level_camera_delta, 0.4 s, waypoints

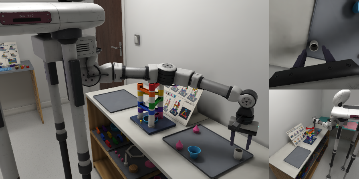R 460 584 828, 0 100 0, -85 0 53, 52. Base. Camera 662, -1 35 94, 100 2 0

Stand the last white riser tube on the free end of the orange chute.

R500542499500500500500 B500500500
